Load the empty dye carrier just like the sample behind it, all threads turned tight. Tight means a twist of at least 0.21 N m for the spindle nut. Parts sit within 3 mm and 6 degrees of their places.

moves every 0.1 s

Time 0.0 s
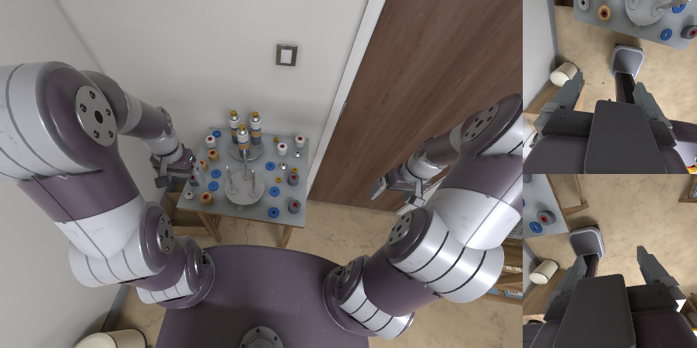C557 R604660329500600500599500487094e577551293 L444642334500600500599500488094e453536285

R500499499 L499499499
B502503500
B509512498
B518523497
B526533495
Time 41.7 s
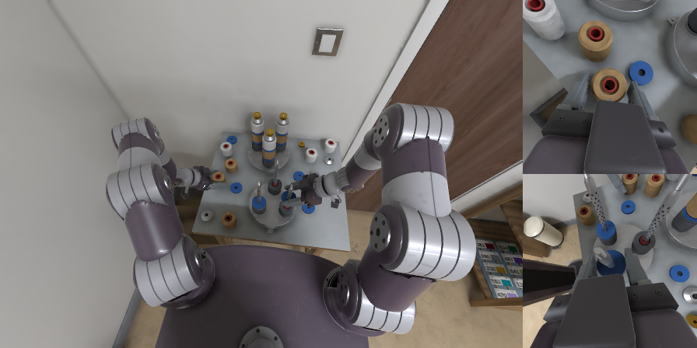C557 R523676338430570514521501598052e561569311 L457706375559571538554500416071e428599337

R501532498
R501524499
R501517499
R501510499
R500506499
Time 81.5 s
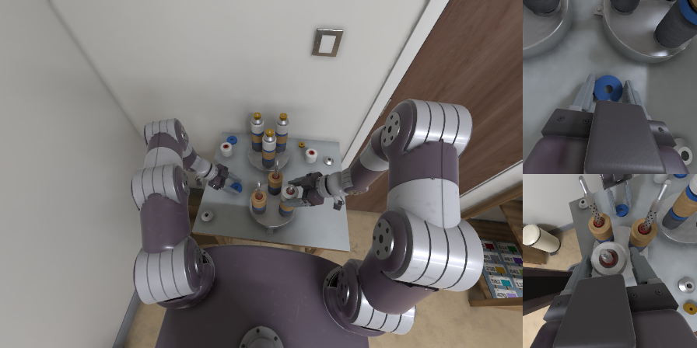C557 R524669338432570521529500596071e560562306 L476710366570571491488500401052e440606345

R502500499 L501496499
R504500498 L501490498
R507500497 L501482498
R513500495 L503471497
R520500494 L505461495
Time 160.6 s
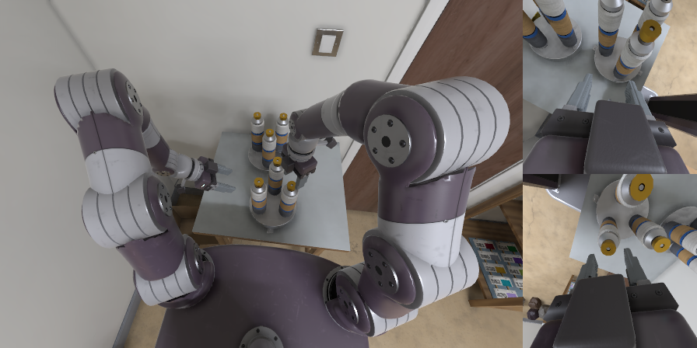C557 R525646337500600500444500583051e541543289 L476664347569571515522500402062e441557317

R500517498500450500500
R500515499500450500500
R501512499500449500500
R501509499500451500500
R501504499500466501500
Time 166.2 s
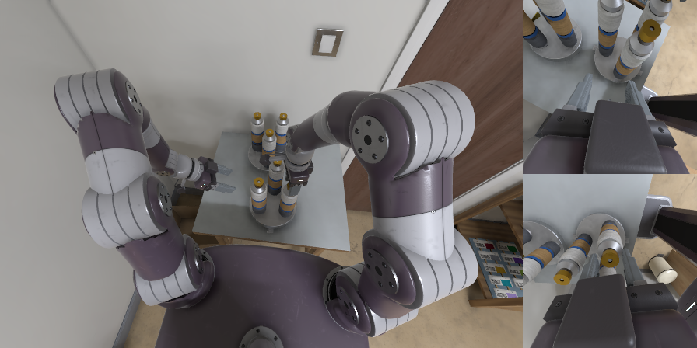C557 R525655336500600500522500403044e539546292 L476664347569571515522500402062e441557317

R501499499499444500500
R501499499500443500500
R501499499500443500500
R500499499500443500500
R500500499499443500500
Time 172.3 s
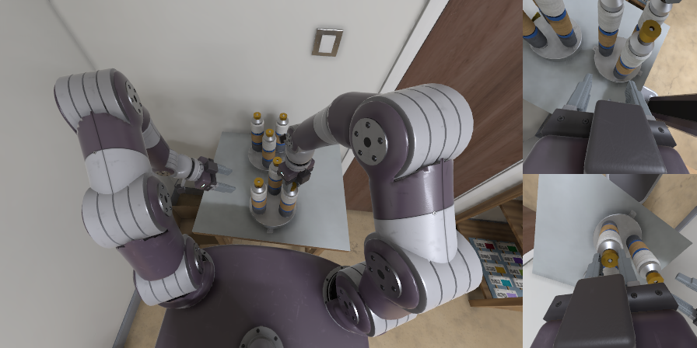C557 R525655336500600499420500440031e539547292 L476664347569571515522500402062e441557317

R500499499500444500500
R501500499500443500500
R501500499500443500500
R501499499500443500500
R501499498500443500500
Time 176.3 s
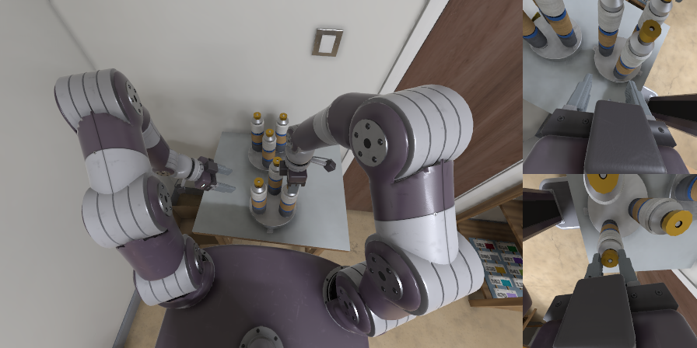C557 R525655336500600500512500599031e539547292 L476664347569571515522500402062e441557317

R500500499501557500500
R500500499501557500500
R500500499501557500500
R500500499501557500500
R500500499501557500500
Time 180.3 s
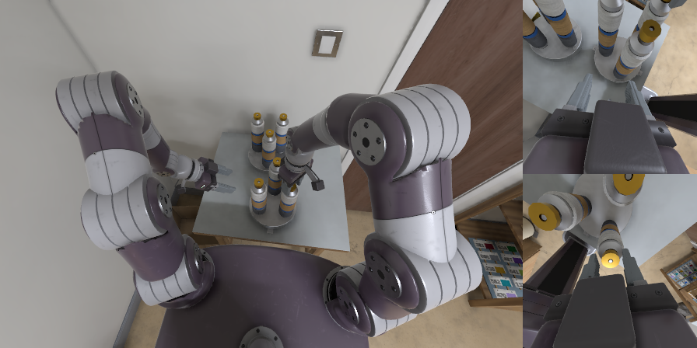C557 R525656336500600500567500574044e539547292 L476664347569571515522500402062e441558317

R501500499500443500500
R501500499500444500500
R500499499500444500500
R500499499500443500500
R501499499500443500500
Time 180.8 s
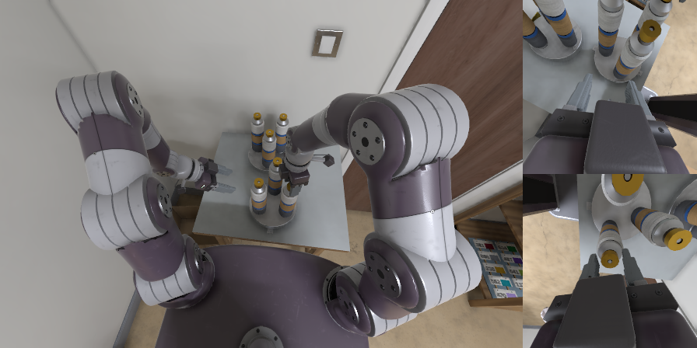C557 R525656337500600500469500595044e539547292 L476664347569571515522500402062e441558317

R501499499500443500500
R501499499500443500500
R500499499500443500500
R500500498500443500500
R501500499500448500500
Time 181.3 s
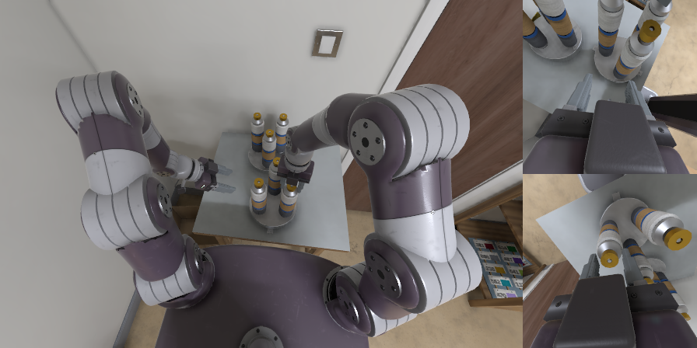C557 R525656336500600500402500520044e539547292 L476664347569571515522500402062e441558317

R501499499500467500500
hold
R501499499500498500500
hold
hold
R500500499500523500480
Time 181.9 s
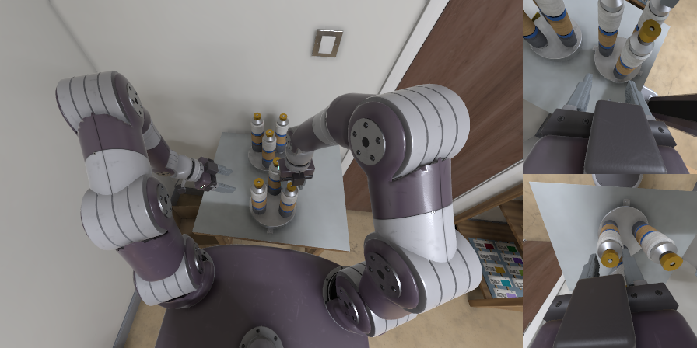C557 R525656337500600500400500491044e539547292 L476664347569571515522500402062e441558317

R500500498500547500500
R500499498500556500500
R500499498501557500500
R500499498501557500500
R500499499501557500491
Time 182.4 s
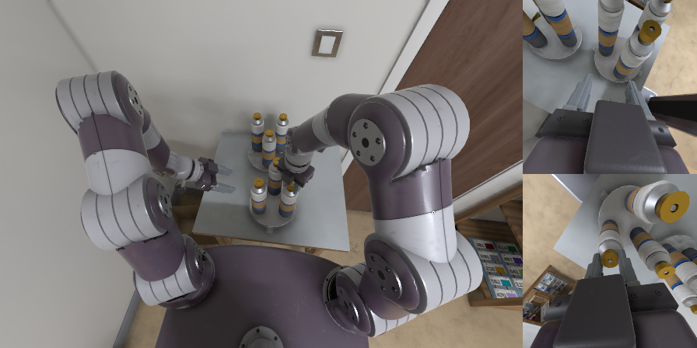C557 R525656336500600500435500576031e539547292 L476664346569571515522500402062e441558317

R500499499500556501500
R500499499500556501500
R500499499501557500500
R500499499501557500500
R500499499501556500500
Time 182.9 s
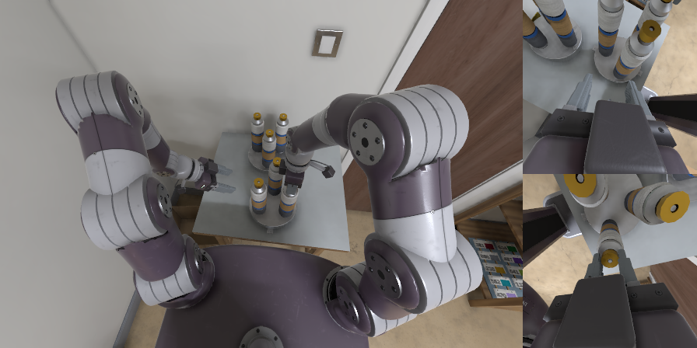C557 R525656336500600500533500594031e539548292 L476664347569571515522500402062e441558317

R500499499501556500500
R500499499501557500500
R500499499501556500500
R500499499501557500500
R500499500501556500500
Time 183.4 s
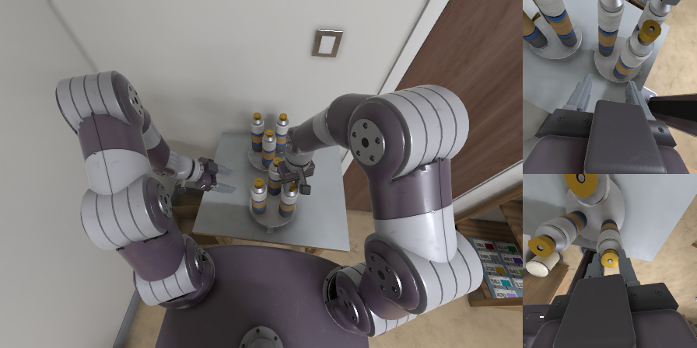C557 R525656336500600499598500519031e539548292 L476664347569571515522500402062e441558317

R500499500501557500500
R500499500501557500500
R500499500501556499500
R500499499501556499500
R501499499501556500500
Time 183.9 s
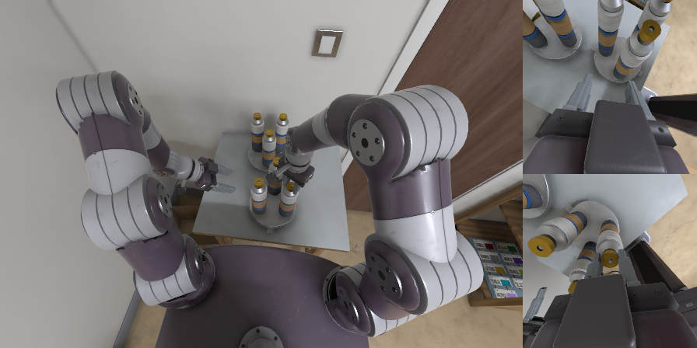C557 R525656336500600500566500424031e539548293 L476664347569571515522500402062e441558317

R501499499500556500500
R501499499501557500500
R501499499501557500500
R501499499501556500500
R501499499501557500500
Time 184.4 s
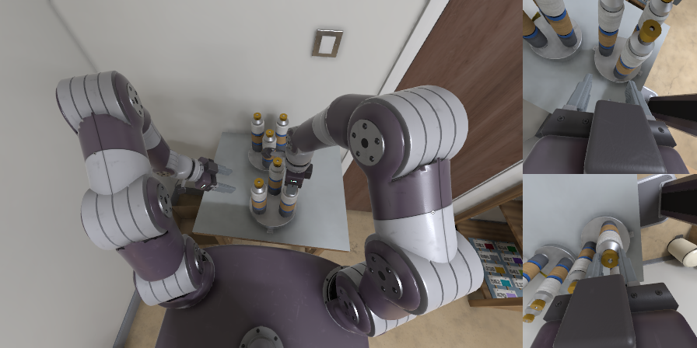C557 R525656336500600499469500405031e539548292 L476664347569571515522500402062e442558317

R501499499501557500500
R501499499501553500500
R501499499501533500500
R501499499501513500500
hold
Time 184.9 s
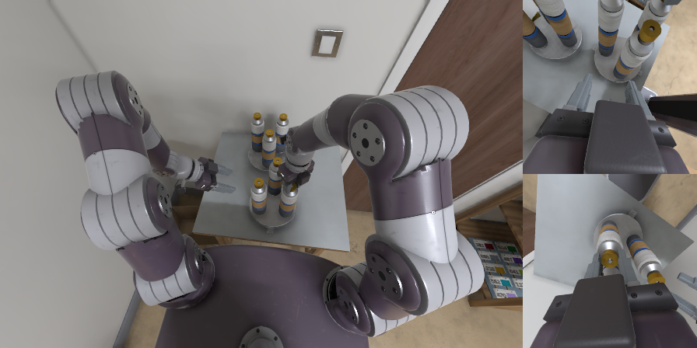C557 R525656336499600500414499449031e539548292 L476664347569571515522500402062e442558317

hold
R501499499500476499513
R501499499500453499500
R500499498500444500500
R500500498500444500500
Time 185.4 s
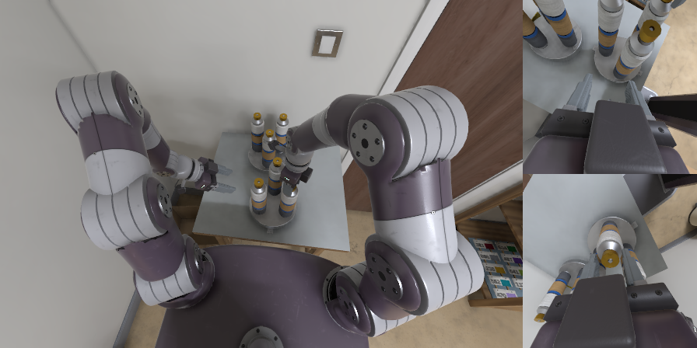C557 R525656336500600500452500412044e539548292 L476664347569571515522500402062e441558317

R501500499500444500500
R501499499500443500500
R501499499499443500500
R500499499499443500500
R500499499500443500500
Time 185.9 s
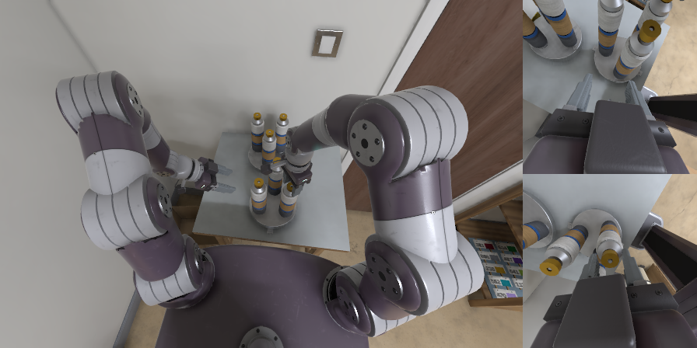C557 R525656336500600500552500414044e539548292 L476664347569571515522500402062e441558317

R501499499500444500500
R501500499499443500500
R501500499499444500500
R501499499500443500500
R501499499500444500500
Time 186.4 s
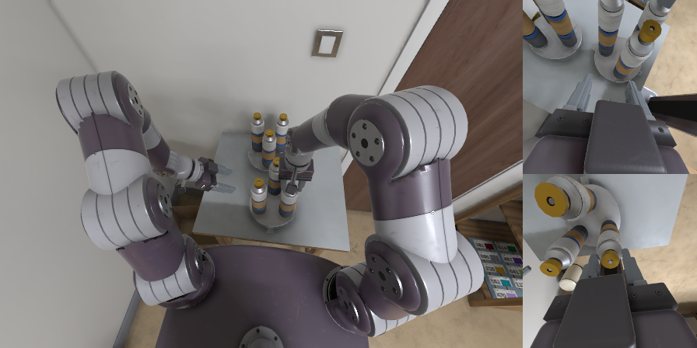C557 R525656336500600500600500502044e539548292 L476664347569571515522500402062e441558317

R500499498500444500500
R500499499499443500500
R501499499499443500500
R501500499500443500500
R501500499500443500500
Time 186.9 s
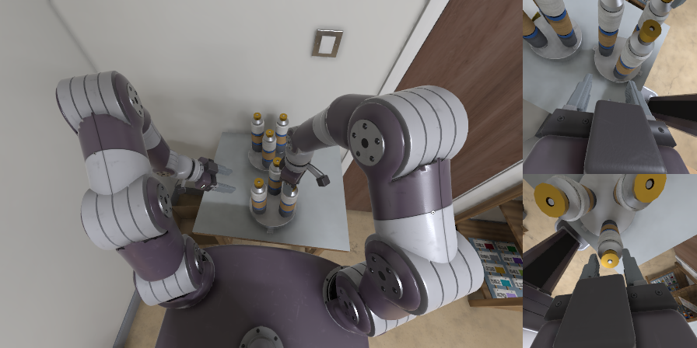C557 R525656337500600500558500582044e539548292 L476664347569571515522500402062e442558317

R500499498500444500500
R500499499500443500500
R501499499500443500500
R501499499500444500500
R501499499500444500500
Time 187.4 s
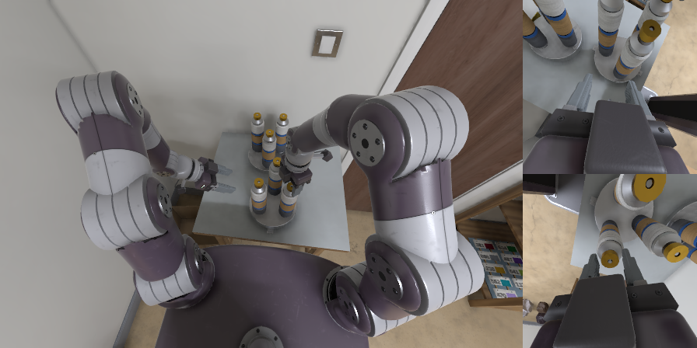C557 R525656336500600500449500586044e539548292 L476664347569571515522500402062e441558317

R500499499500443500500
R500499499500443500500
R501499499500444500500
R501500499500447500500
R501500499500466500500
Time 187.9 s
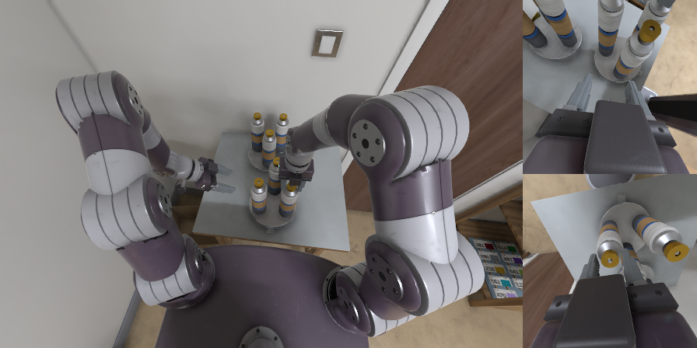C557 R525656336500600500400500502044e539548292 L476664347569571515522500402062e441558317

hold
hold
hold
R500499499500521500480
R500499499500543500500
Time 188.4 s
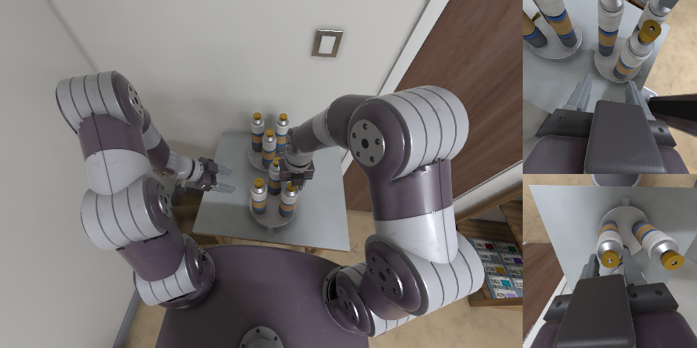C557 R525656337500600500400500502036e539548292 L476664347569571515522500402062e441558317

R501499499500551500500
R500499498500552500500
R500499498501552500500
R500499498501552500492
R500499499500552500500
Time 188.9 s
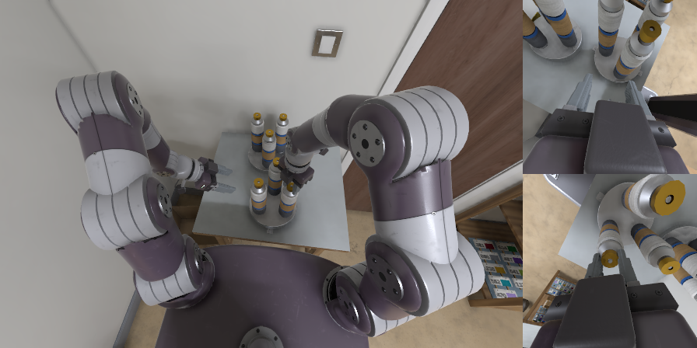C557 R525656336500600500444500583031e539548292 L476664347569571515522500402062e441558317

R500499499500552500500
R500499499501552500500
R500499499501552500500
R500499499501552500500
R500499499501553501500
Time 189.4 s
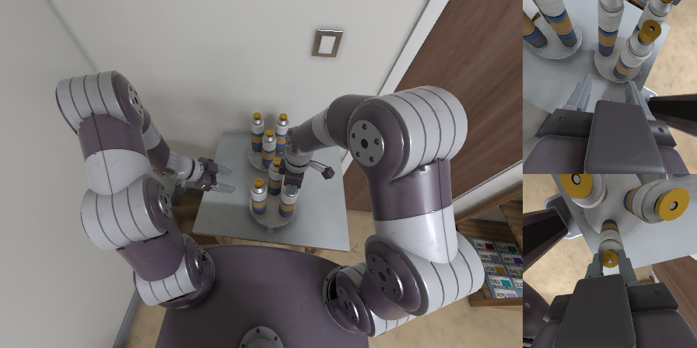C557 R525656336501600499536500593031e539548292 L476664347569571515522500402062e441558317

R500499499501552500500
R500499499501551500500
R500499499501552500500
R500500499501552500500
R500500500501552500500
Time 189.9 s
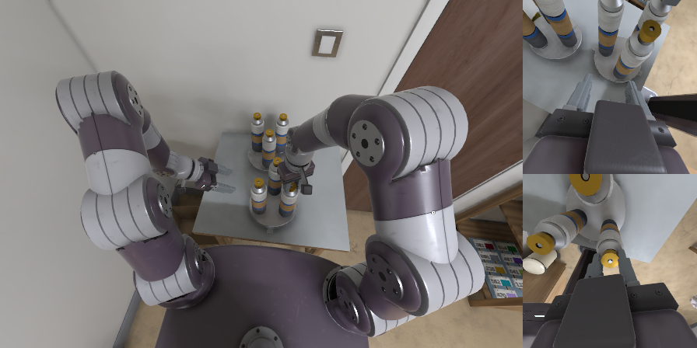C557 R525657336500600499597500524031e539548292 L476664347569571515522500402062e441558317

R500500500501552500500
R500500500501552499500
R500500500501552499500
R500500500501551499500
R501500499501550500500
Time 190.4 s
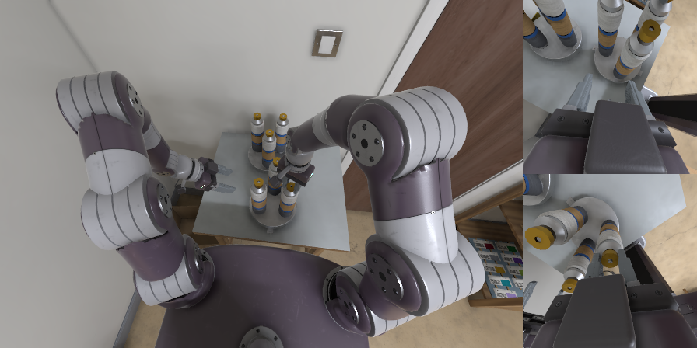C557 R525657337500600500576500435031e539548293 L476664347569571515522500402062e441558317

R501499499501543500500
R501499499500533500500
R501499499500528500500
R501499499501527500500
R501500499501528500500
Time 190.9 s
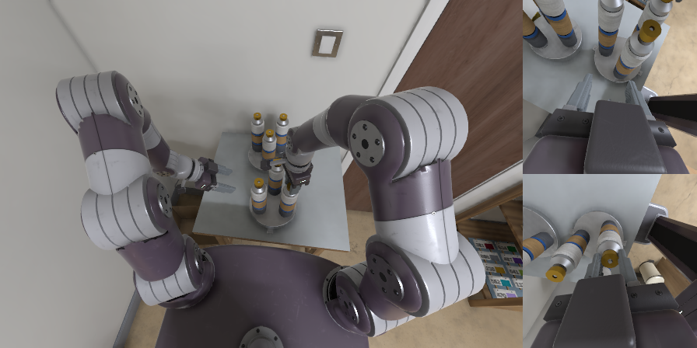C557 R525657336500600500523500403032e539548292 L476664347569571515522500402062e441558317

R501499499500495500500
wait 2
R500499499500499500500
hold
R500499499500500500500
R500499499500502500500
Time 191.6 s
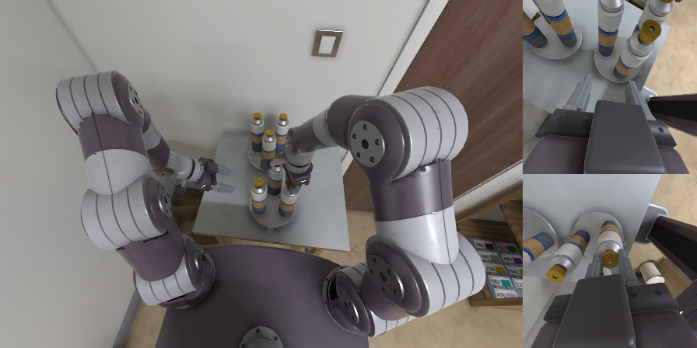C557 R525657337500600500527500404031e539548292 L476664347569571515522500402062e441558317

R500499499500503500500
hold
hold
R500499499500502500519
hold
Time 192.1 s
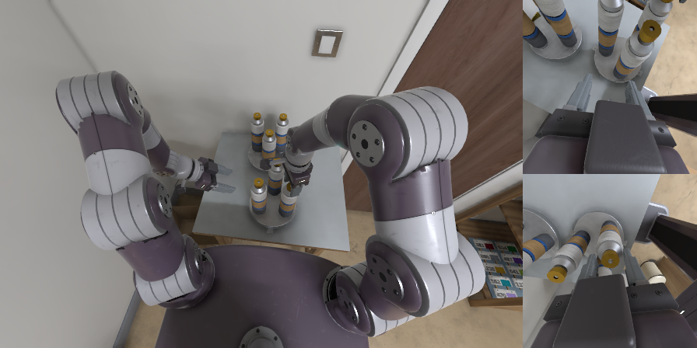C557 R525657337500600500525500403050e539548292 L476664347569571515522500402062e441558317

hold
hold
R501499498500495500500
R501496498500475500500
R501492499500455500500
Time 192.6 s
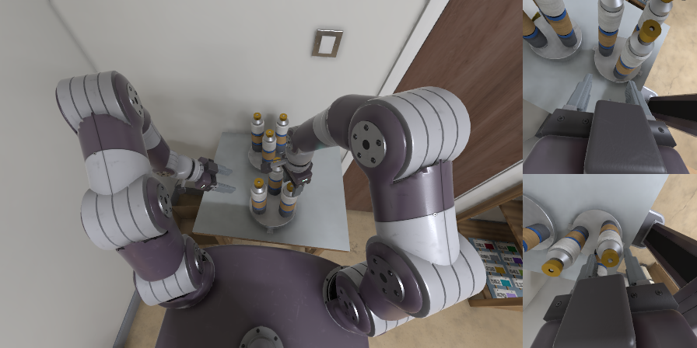C557 R525656336500600500547500412050e539548292 L476664347569571515522500402062e441558317

R501488499500446500500
R501486500500444500500
R499488502500443500500
R497491506500444500500
R495495510499444499500
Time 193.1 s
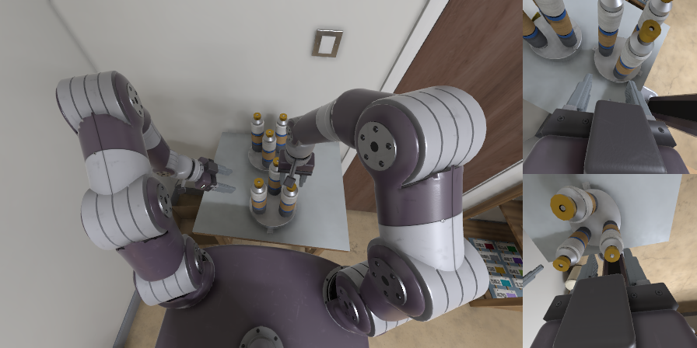C557 R524650339500600500600500496050e540546290 L476664347569571515522500402062e441558317

R494498515499444499500
R492500519500444500500
R491500522500444500500
R490500522500444500500
R490499523500444500500
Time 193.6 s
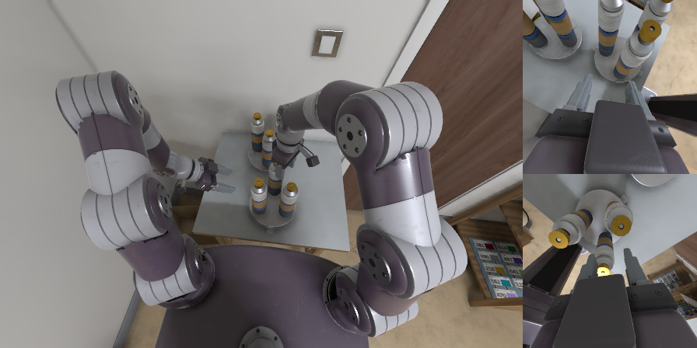C557 R519650350500600500554500584050e537550297 L476664347569571516522500402062e442558317

R490499522500444500500
R491500521500444500500
R493500518500444501500
R494500514500444501500
R496501509500444500500
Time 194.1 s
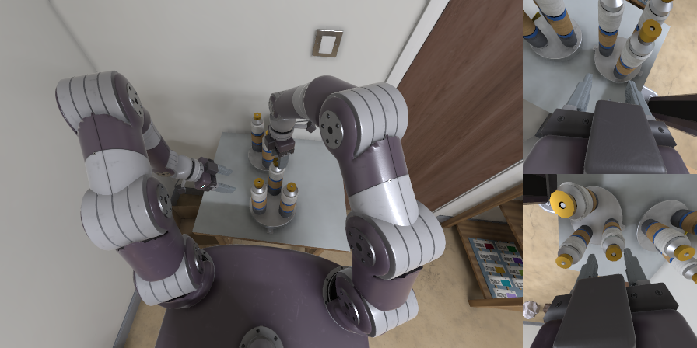C557 R515650360500600499456501590050e534555305 L476664346569571515522500402062e442558316

R498504505501443500500
R500508501500444500500
R501510499500444500500
R501508499500444501500
R501505499500449501500
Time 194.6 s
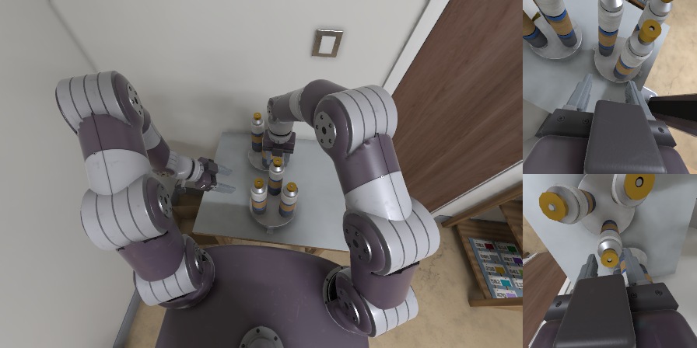C557 R514654361500600500400500508050e533558307 L476664346569571515522500402062e442558317

R501502499500469500500
hold
hold
hold
hold
R501499499500523500474
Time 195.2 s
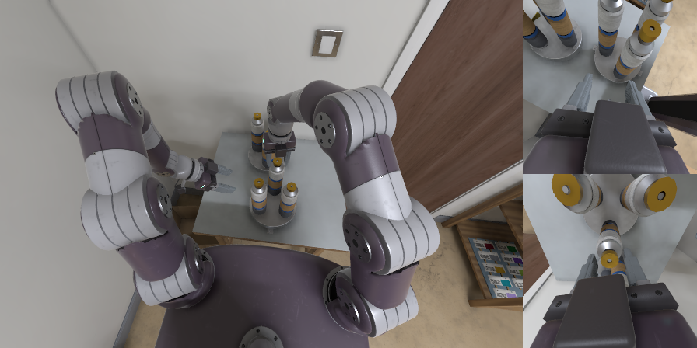C557 R514655361500600500400500493050e533558307 L476664346569571515522500402062e442558317

R501499499501546500500
R501499499501556500500
R500499499501556500500
R501499499501556500500
R501499499501557501491
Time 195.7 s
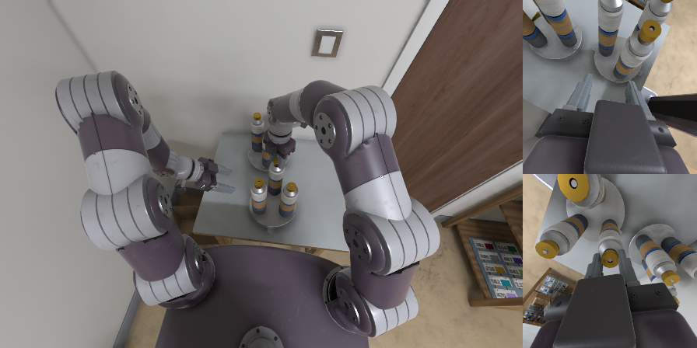C557 R514655361501600500442500581031e533558307 L476664346569571515522500402062e442558317

R501499499501557501500
R501499499501557500500
R501499499501557500500
R501499499501556500500
R501499499501556501500
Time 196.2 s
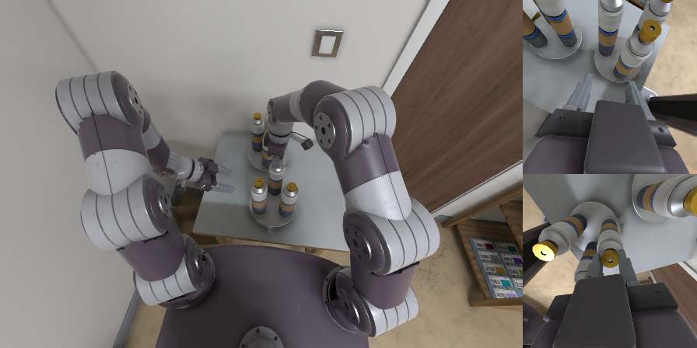C557 R515655361500600499541500591031e533558307 L476664346569571515522500402062e442558316

R501499499501556500500
R501499499501557500500
R501499499501557500500
R501499499501557500500
R501499499501556500500
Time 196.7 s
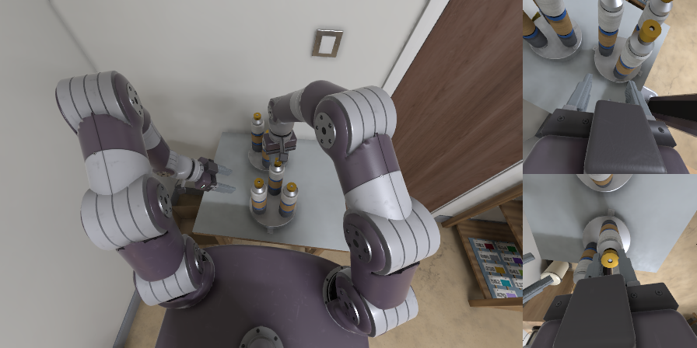C557 R514655361500600499599500511031e533558308 L476664346569571515522500402062e442558317

R501499499501557500500
R501499499501557500500
R501499499501557500500
R501499499501556500500
R501499499500556500500
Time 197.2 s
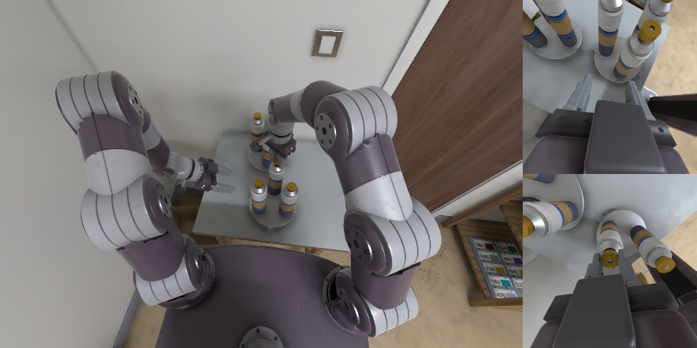C557 R515655361500600500559500420031e533558307 L476664346569571515522500402062e442558317

R501499499500556500500
R501499499501557500500
R501499499501557500500
R501499499501556500500
R501499499501557500500
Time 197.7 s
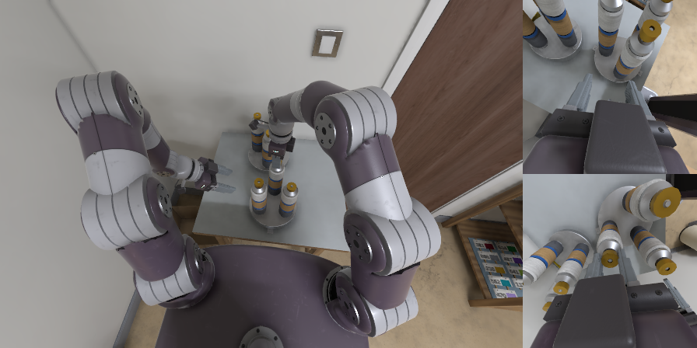C557 R515655361500600500470500404031e533558307 L476664346569571515522500402062e442558317

R501499499501557500500
R501499499501553500500
R501499499501533500500
R501499499501513499500
hold
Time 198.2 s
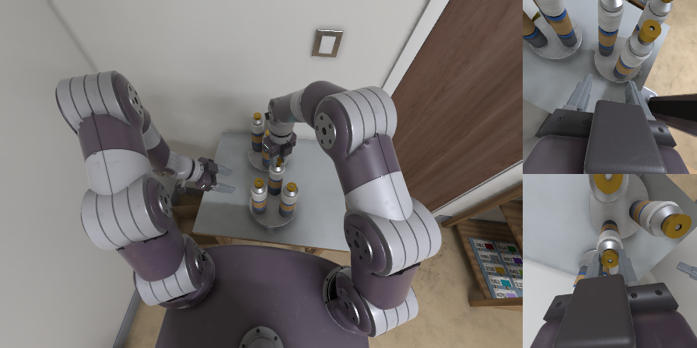C557 R515655361500600500415500448031e533558307 L476664346569571515522500402062e442558317

hold
R501499499500476500513
R501499499500453500500
R501499499500444500500
R501499499500444500500
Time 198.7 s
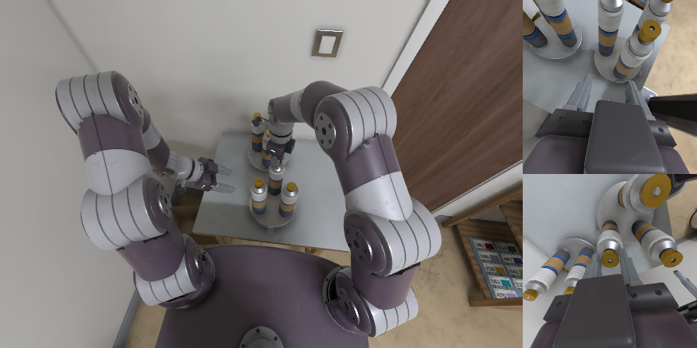C557 R515655361500600500463500407044e533558307 L476664347569571515522500402062e442558317

R501499499500443500500
R500500499500443500500
R500500499499443500500
R501499499499443500500
R501499499500444500500
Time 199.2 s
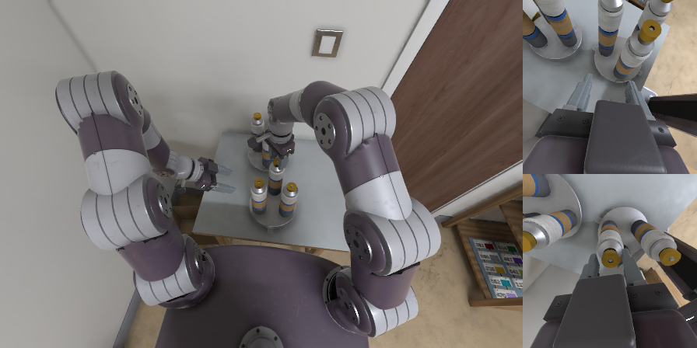C557 R514655361500600500554500416044e533559308 L476664346569571515522500402062e442558317

R501499498500444500500
R501499498500443500500
R501499499499443500500
R501499499499443500500
R501499499500443500500
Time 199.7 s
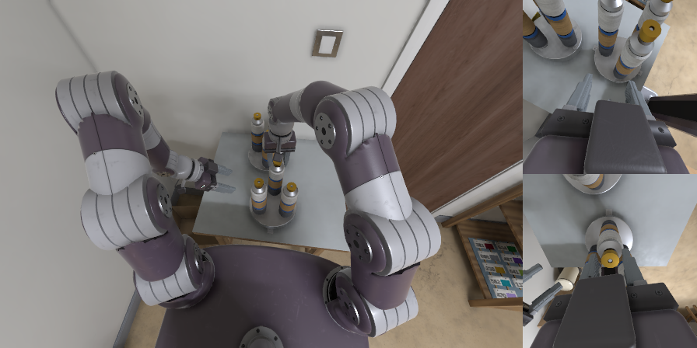C557 R514655361500600500599500515044e533559308 L476664346569571515522500402062e442558317

R501499499500444500500
R501499498500444500500
R501500498500443500500
R501500499500443500500
R501499499500443499500
